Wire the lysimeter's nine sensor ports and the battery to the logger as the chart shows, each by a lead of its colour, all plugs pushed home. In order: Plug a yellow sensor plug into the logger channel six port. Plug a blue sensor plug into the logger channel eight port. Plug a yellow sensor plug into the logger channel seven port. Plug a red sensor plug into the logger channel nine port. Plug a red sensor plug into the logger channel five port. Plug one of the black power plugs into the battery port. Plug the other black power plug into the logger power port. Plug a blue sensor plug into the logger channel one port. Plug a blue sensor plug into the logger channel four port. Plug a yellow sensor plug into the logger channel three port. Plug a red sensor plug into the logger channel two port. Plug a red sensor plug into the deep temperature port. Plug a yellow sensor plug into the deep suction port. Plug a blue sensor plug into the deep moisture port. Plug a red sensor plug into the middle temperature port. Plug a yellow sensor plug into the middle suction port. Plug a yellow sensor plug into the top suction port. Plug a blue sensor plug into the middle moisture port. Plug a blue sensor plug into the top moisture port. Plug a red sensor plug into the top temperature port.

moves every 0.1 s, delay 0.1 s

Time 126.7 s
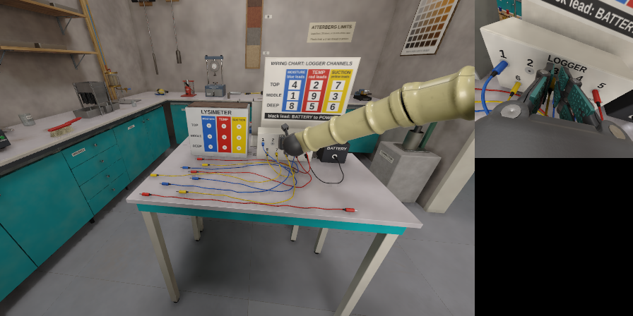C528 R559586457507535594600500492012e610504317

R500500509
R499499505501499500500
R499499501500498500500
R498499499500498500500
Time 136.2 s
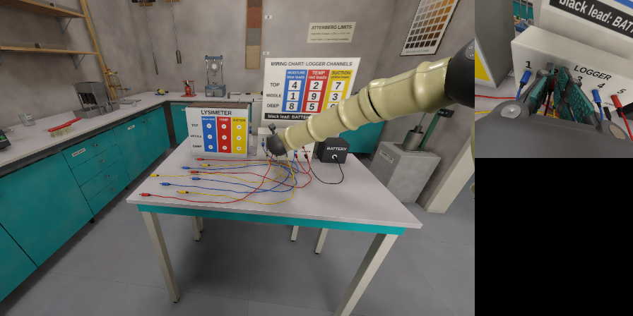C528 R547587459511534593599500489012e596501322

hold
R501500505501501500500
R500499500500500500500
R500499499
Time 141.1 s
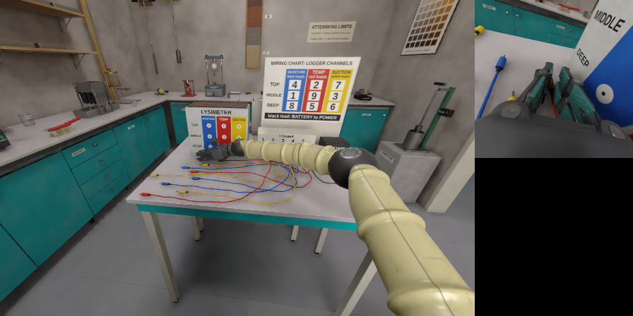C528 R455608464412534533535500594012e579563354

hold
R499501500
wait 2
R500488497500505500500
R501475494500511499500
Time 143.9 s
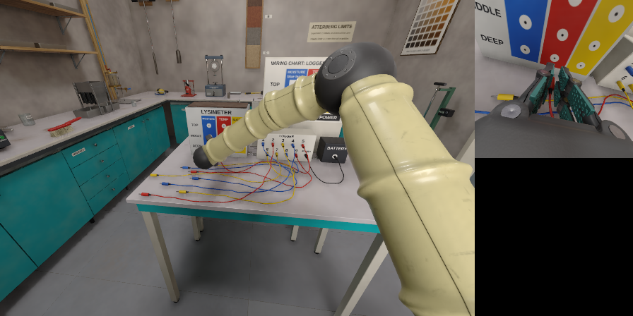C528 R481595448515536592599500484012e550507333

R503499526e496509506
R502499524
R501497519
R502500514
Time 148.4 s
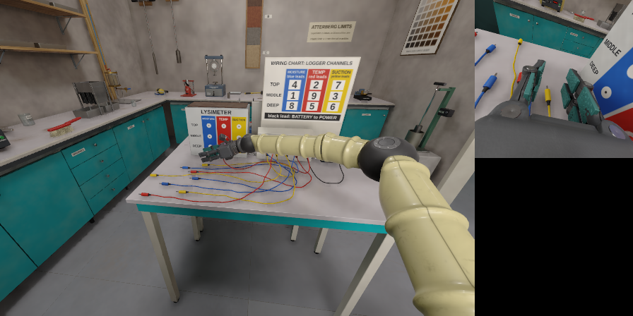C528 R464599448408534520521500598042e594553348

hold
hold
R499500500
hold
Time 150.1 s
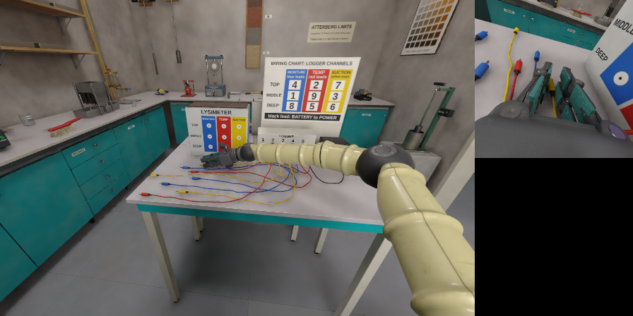C528 R464608448409533524526500597018e595559349

R500502500500500500493
R500502500500499500494
R500502500500499500494
R499502500500500499494
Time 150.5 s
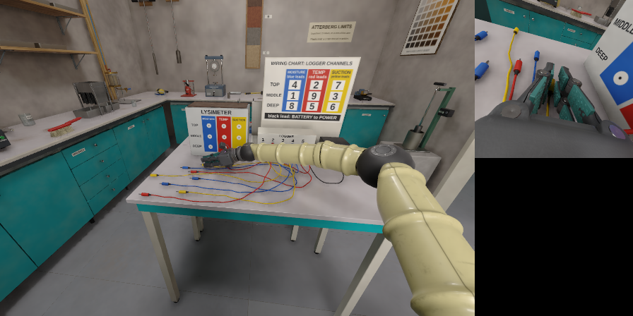C528 R464608449409534524525500597012e595559349

hold
hold
R499485496499502500500
R500468492499506500500
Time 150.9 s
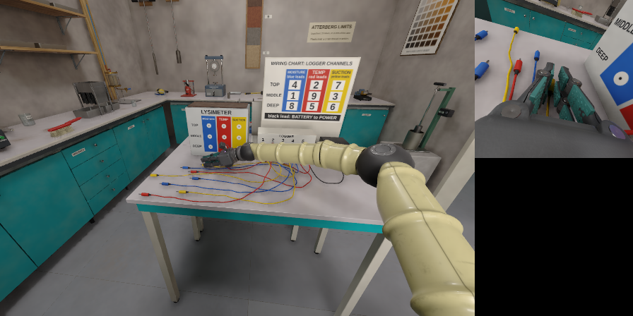C528 R464608449409534524525500597012e595558349

R502458490500516499500
R506460490500526499500
R515469491500532499500
R523478491500534499500
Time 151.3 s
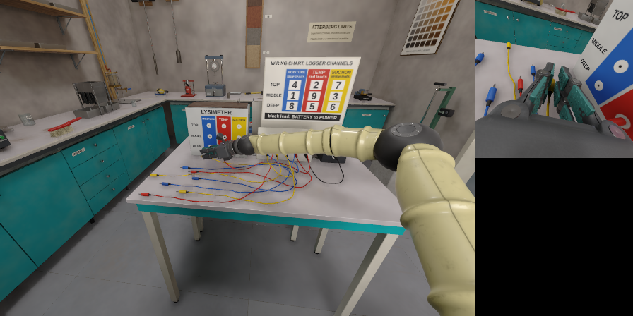C528 R465593445417534543546501589012e598540343

R530487491500535499500e485439474
R533495492500535499500
R534500493500536499500
R535504495499536499500
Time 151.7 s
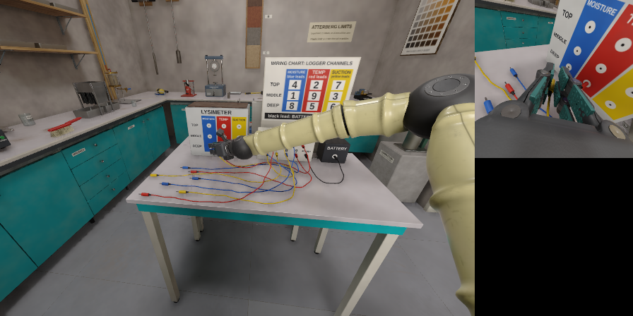C528 R476586441447534578583501556012e595516333

R537507498499535498500e458470491
R537509502499534498500e457480497
R533513509500529499500e465495504
R527516516500521499500
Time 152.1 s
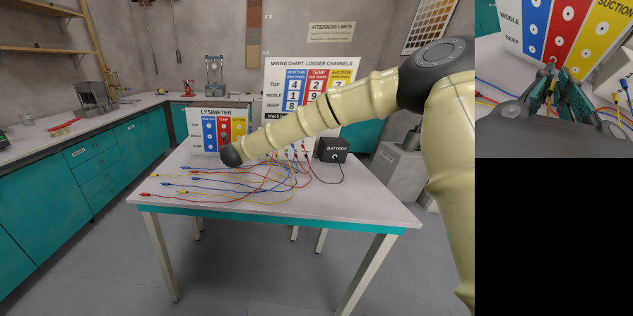C528 R492589440491536593600501509011e581505329

R517514517500512499500
R506509513
R500505507
hold
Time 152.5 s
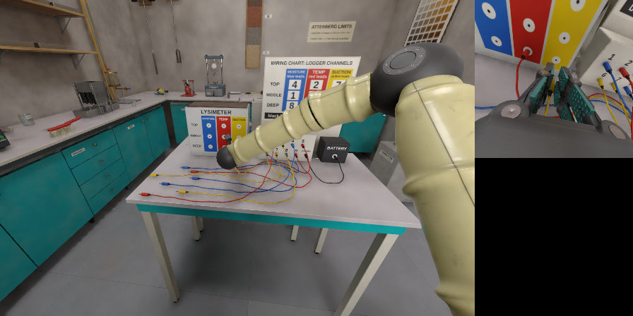C528 R500594446511536593599500489011e574508332

R500500501
R501500500
hold
hold
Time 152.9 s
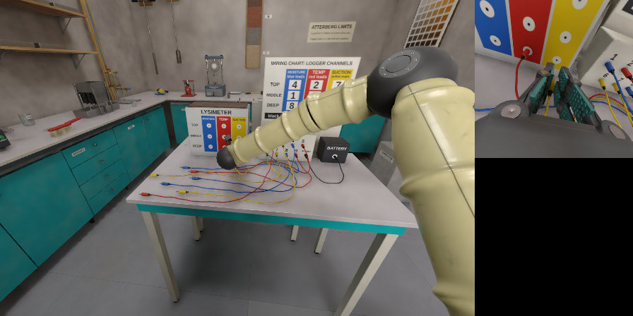C528 R500595447511536593599500489011e574509333

R502499511
R504498522
R504499526
R504499524
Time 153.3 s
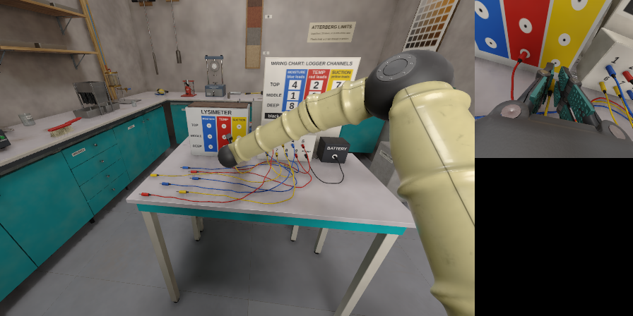C528 R501595452511536593599500488011e574510334

R503499519
R502499514
R501499509
R501500506
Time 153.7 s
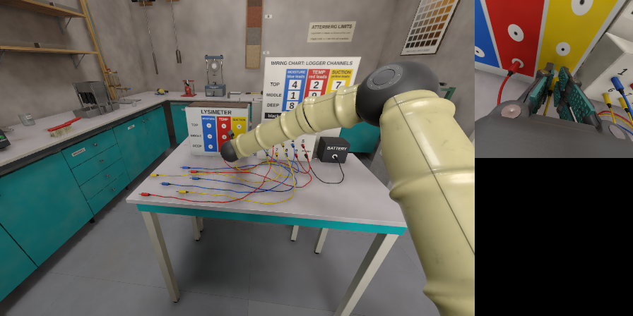C528 R502595460511536593599500489011e573514336

R501500505
R501500504
R500499503
hold
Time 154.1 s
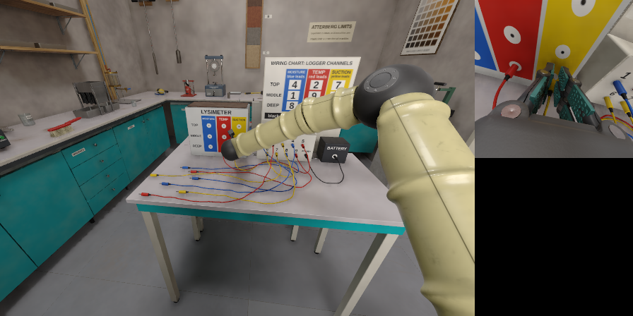C528 R503595462511536593599500489011e572515337

hold
R501500506
R502500510502500500500
R503500512504500500500e496505504
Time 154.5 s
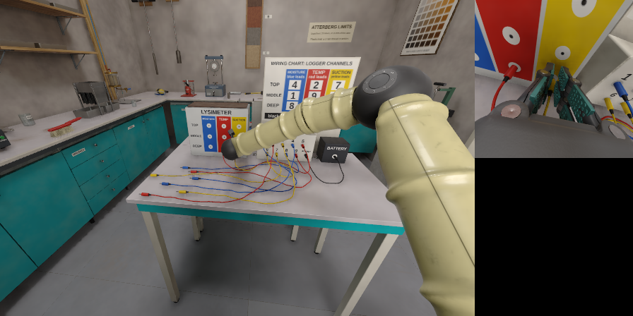C528 R503595464511536593599500489011e572515338

R503500513506500500500
R503500510507500499500
R503499509507500499500
hold
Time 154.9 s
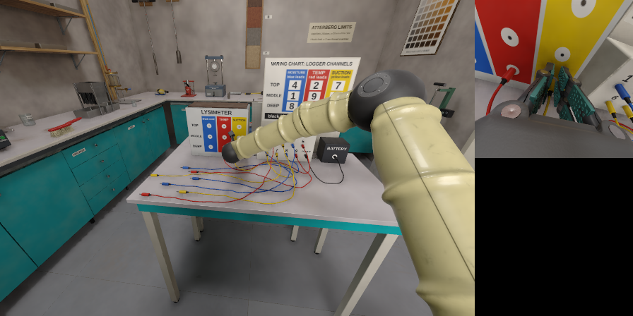C528 R503595465511530595599500489012e571517339

R502499508
R501499504
R499498500501500500500
R499498499
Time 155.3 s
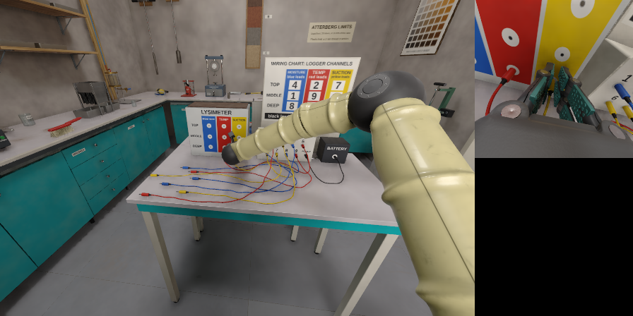C528 R503595465511528595599500489012e571517339

hold
hold
R499498499501500500512
R498498499
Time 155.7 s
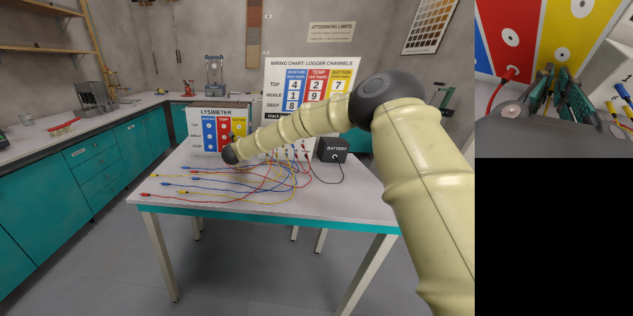C528 R503595464511528595599500489012e571517339

hold
hold
R500494495499499500500
R499482485499497500500
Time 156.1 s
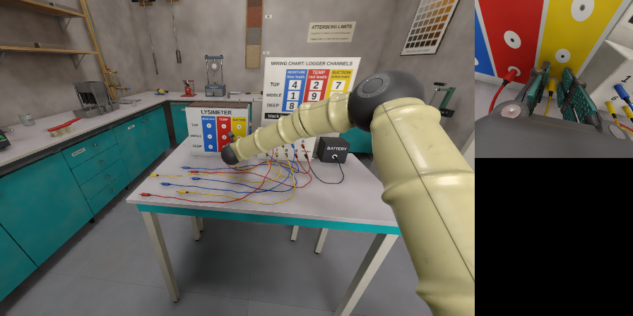C528 R503595464511527596599500489024e571517339

R488475477500490500500
R470481474499480499500
R455492478498472499507e521494492
R449498484498468499500e522507499
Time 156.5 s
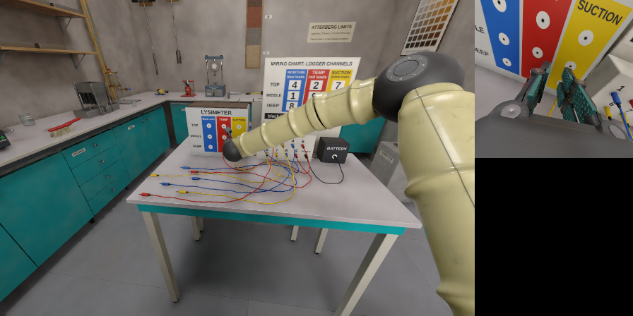C528 R494586455491529595600499510024e578510334

R449500487498467499510e524518506
R450501488498466500500e524526511
R451501488498466500504e522533514
R450503487498466499500
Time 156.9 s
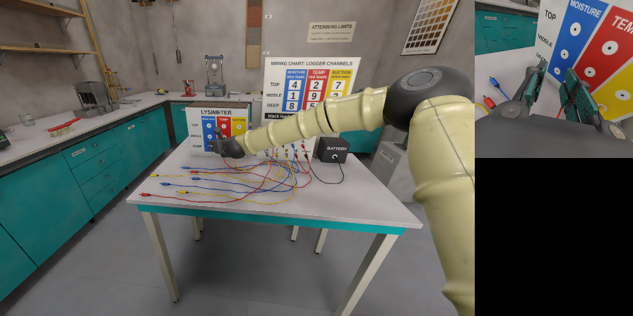C528 R472586449449531580584499554037e586516335

R450507487498466500500
R450514486498466500500
R455521486499471500500
R463525487499478500500
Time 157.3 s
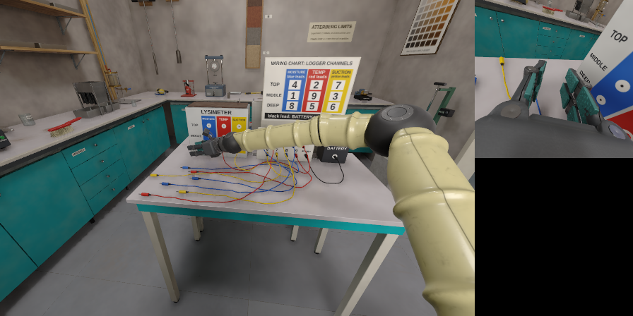C528 R451590443418534546549499587038e588533343

R474523491499486501503
R485517497
R493510501
R496503501501499500500
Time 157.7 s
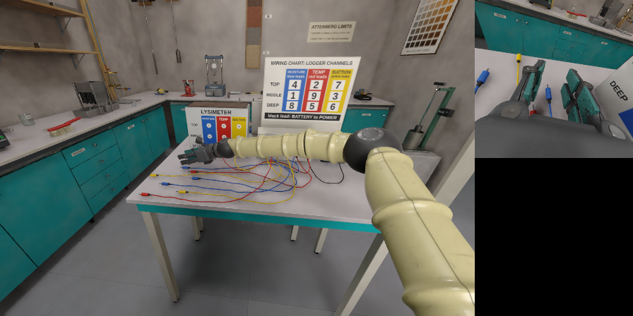C528 R441598441412534532535501594041e583548349

hold
hold
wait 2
R501500500
R501501500
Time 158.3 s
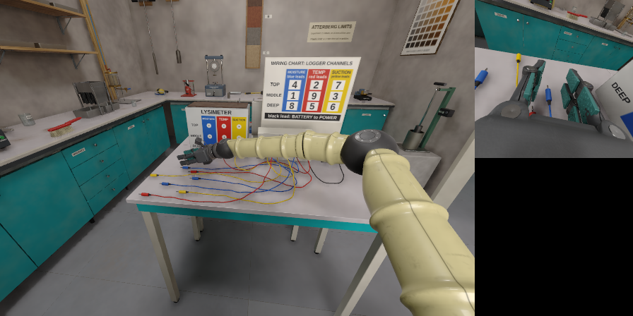C528 R441599441412534532534500594041e582549350

R501501500
hold
hold
R500509500500500500485
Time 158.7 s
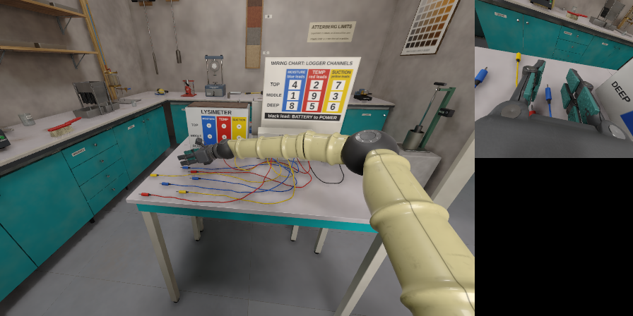C528 R441599441412534532534500594041e583550350

R501519501
R501521502
R500516501
R500510499
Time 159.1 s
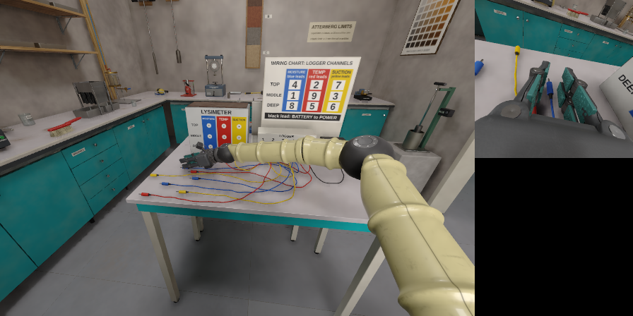C528 R441605441412534532534500594026e583554351

R500506500
hold
hold
R500502500500500500490
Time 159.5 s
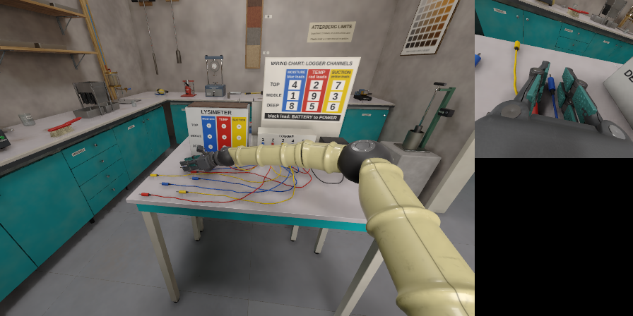C528 R441608442411534532534500594026e583557352

R500502500500500500490
R499502500500500500478
hold
hold
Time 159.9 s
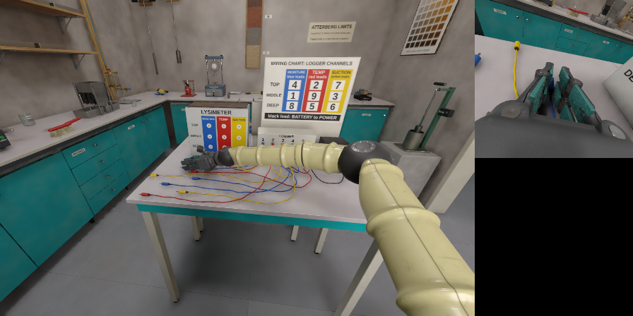C528 R441608442411533532534500594012e583557352

hold
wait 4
R500491499499506499500
R500481498499513499500
R503475497500521499500
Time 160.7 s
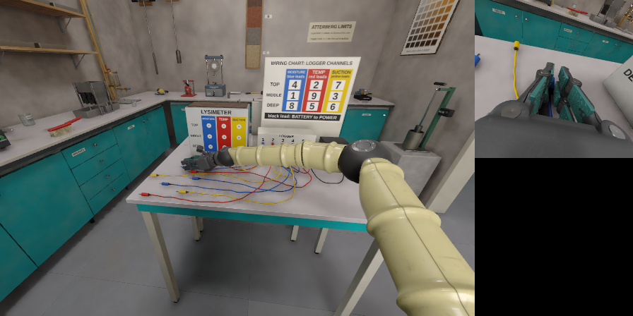C528 R441607441412534534537500593012e583555351

R506477499500528499500
R510480502500531499500e466430479
R512483503500532499500e454431476
R515485504499533499500e446438474
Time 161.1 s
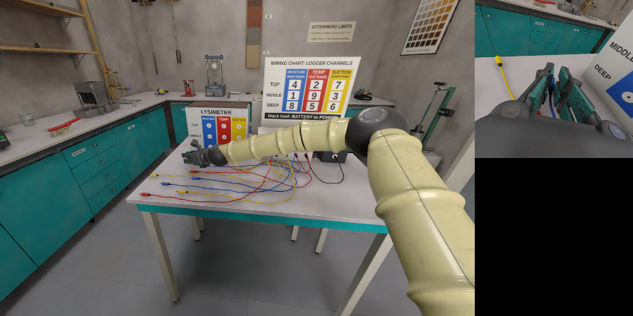C528 R444598441431534563568501574012e576531345

R517487505499533498500
R519488505500533498500
R519489505500534498500
R520493506500533499500
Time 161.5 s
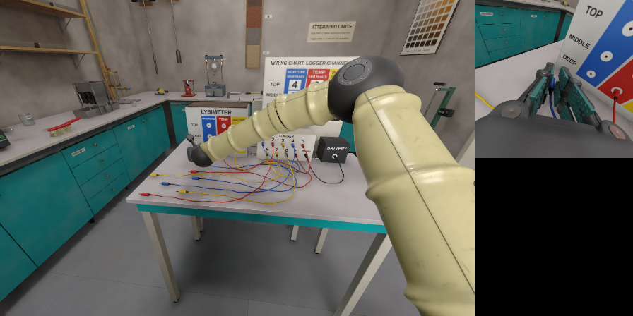C528 R451592443466535587593501536012e555510335

R520498508500532499500
R518505510500526499500e461506499
R513511511500519499500e470512503
R508511510500511500500
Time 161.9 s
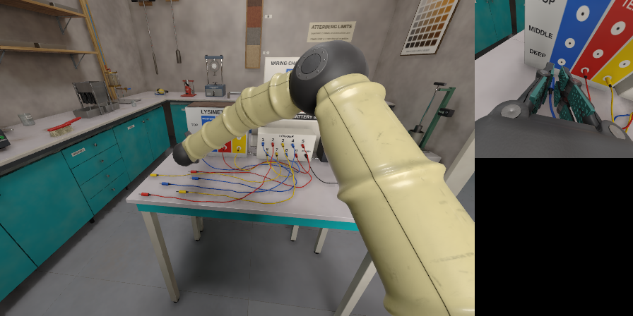C528 R459592446507536593600500493012e537508332

R504508509
R502503506
R500501503
R500500501
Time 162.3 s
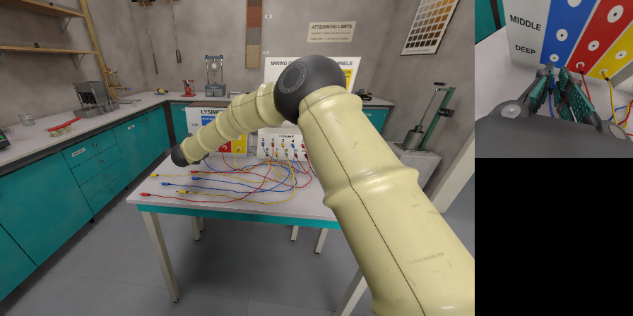C528 R461595450516537592599500483012e533512334

R501500500
hold
hold
hold
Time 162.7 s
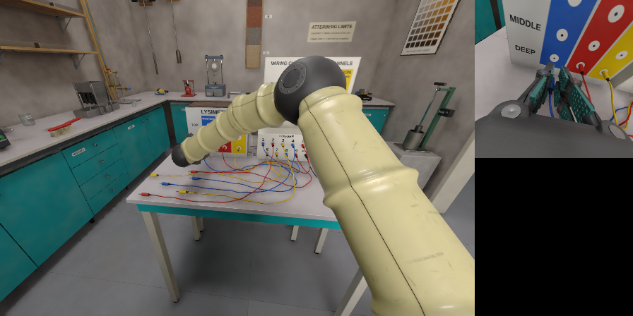C528 R462595450516536592599500483012e533512334

hold
hold
R499499500
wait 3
R501500510
R502499521
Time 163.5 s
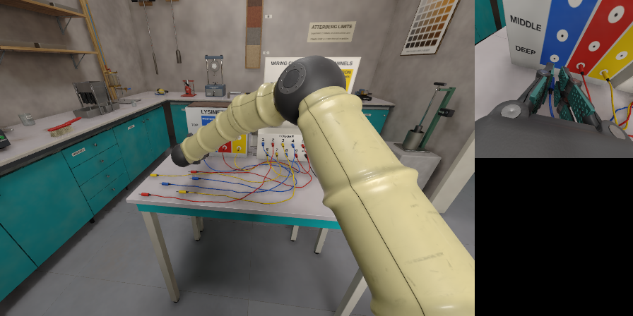C528 R461595450516536592599500483012e533512334

R503500526
R503499524
R502498518
R502499513
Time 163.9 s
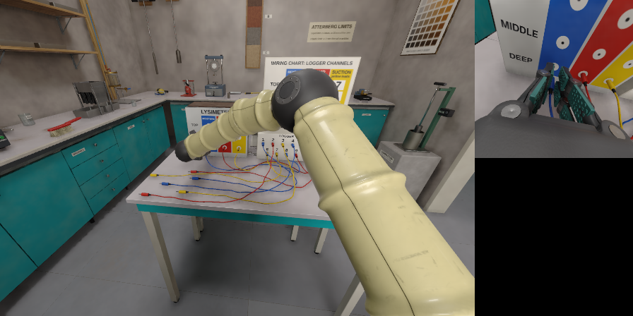C528 R463595460516537592599500483012e532517337

R501500509
R500499507
R500499505
R501500504
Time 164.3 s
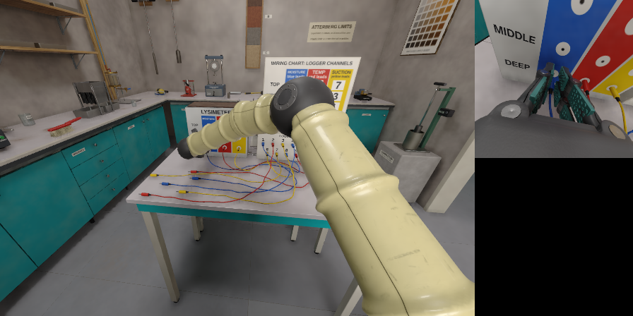C528 R463595465516537592599500483012e532520339

R502500504
hold
hold
R501500499
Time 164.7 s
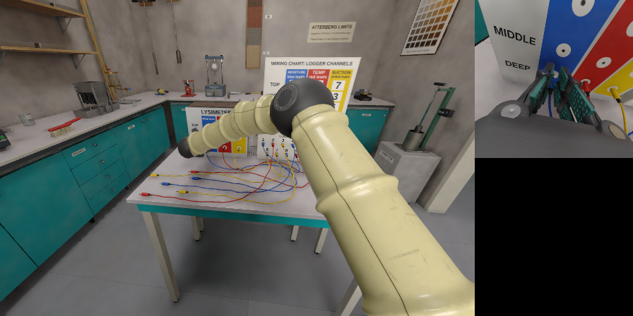C528 R463595465515537592599500483012e533520339

R501500496
R500501495
R500501496
hold
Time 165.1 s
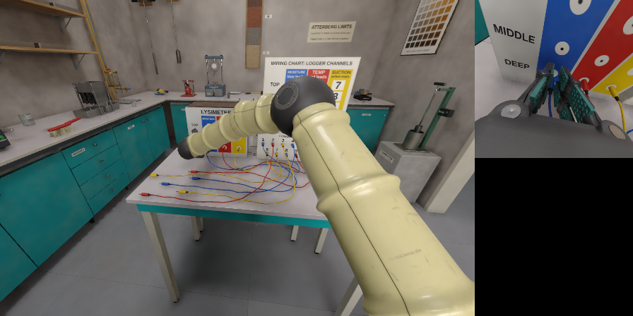C528 R463595464516536592599500483012e533520338

hold
hold
R500500502
R501500505
R501500506
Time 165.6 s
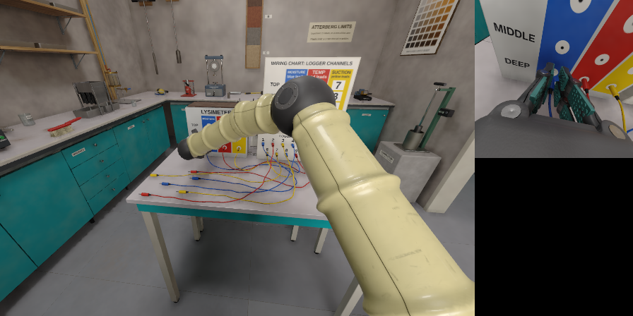C528 R463595464516536592599500483012e533520339

R501499505
R501499503
Re497499499
hold
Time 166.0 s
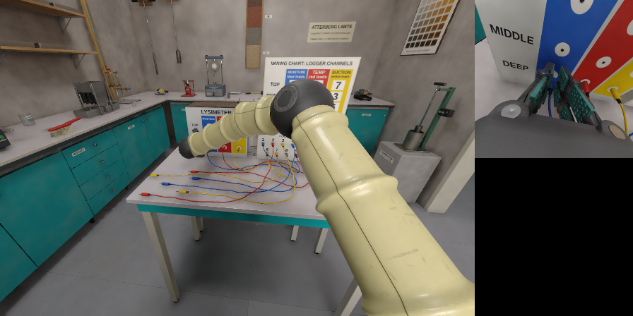C528 R464595466516537592599500483012e533521339

hold
R501500505501499500500
R503500509
R504500512502499500500
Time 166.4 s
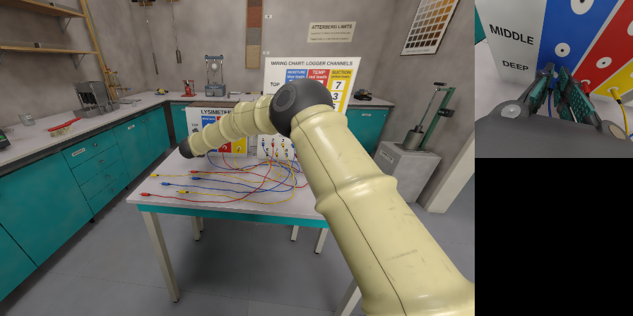C528 R464595467515537592599500483012e532521339

R505500512
R505500512502500499500
R503500507
R501499503501502500500
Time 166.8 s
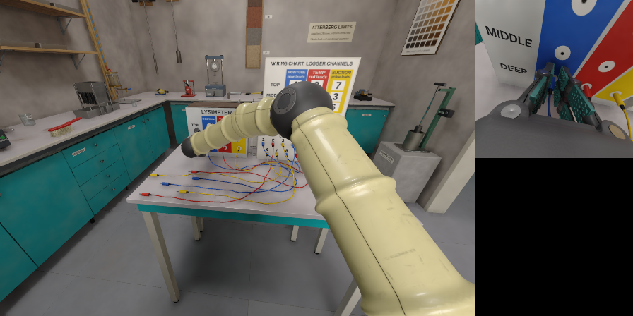C528 R464595469514536592599500485012e533522340

R499499498500502500500
hold
R500500498
R500499498
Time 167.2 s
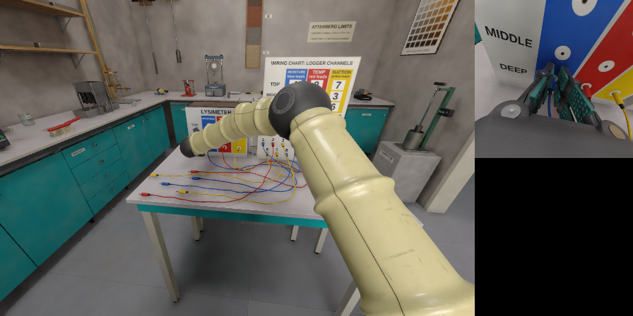C528 R464595468515536592599500484012e532522339

R499499498
R500499500500500500500
hold
hold
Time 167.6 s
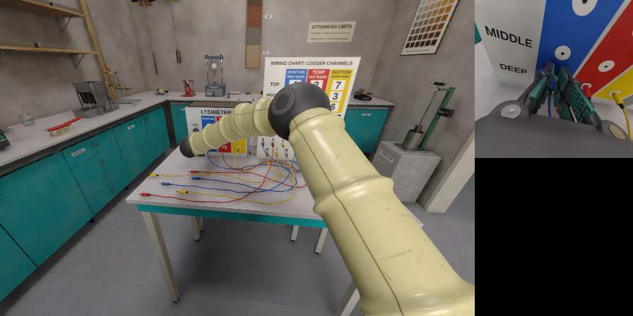C528 R464595469516536592599500483012e532522340

hold
R500500499500500500511
hold
hold
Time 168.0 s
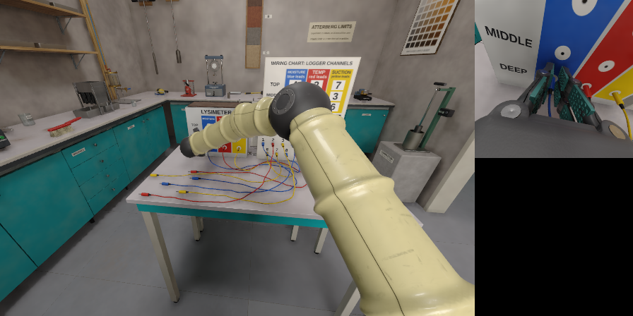C528 R464595468515537592599500484018e532522340

R500499500
R500499500
R498490492500498500500
R497479482500495500503
R496476475500485500500
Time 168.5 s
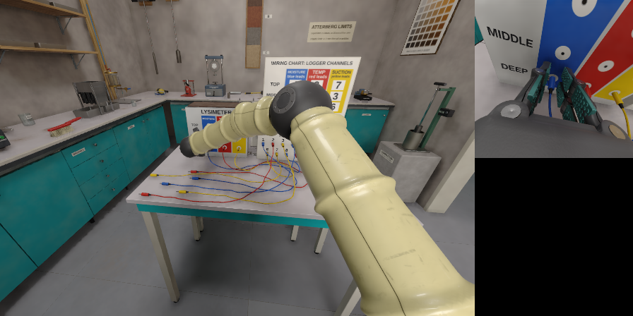C528 R464594467514537592599500485023e533520338

R493483472500474500507
R493493473500468501500
R491499473500466501504
R490502474499466501500
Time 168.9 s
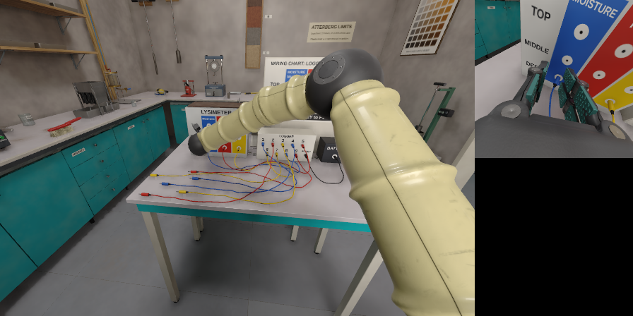C528 R461586456484535592599500517030e550509334

R490503474499466501503
R491505474500465501500
R492508475500465501500
R494512476500465501503
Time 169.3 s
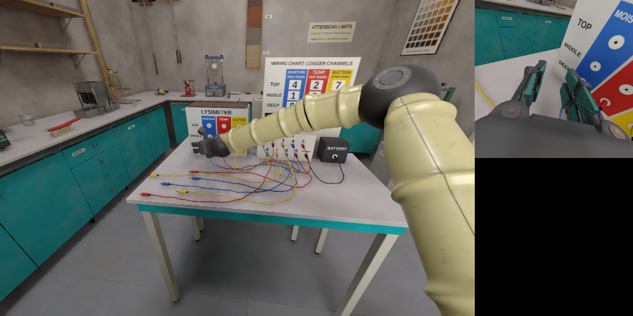C528 R456587444442535574579500562038e578517338

R494515475500466501500
R497519477500470501500
R498520480500476501500
R496518488500485501500
